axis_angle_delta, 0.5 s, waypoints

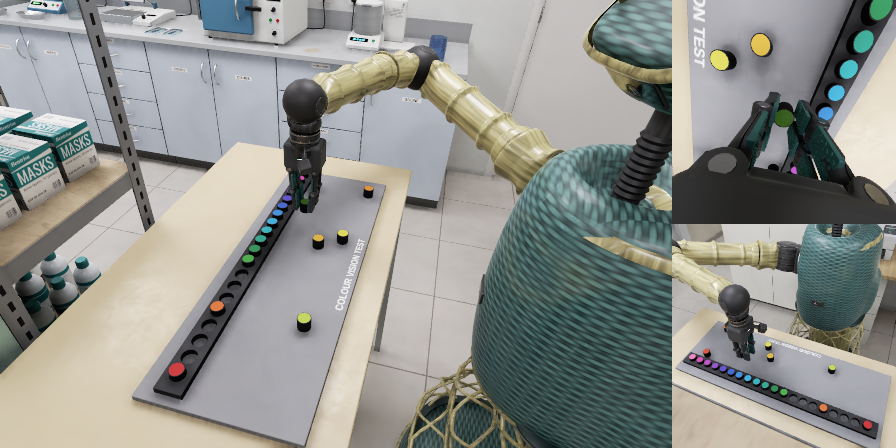R 609 -109 945, 0 -1 -100, 100 7 0, 22. Camera 315 646 1486, 22 -77 -60, -95 -31 4

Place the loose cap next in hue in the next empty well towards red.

position: 4.6 18.1 -0.2; rotation: 0.48 -0.86 0.17 0.4; gripper: 0.0
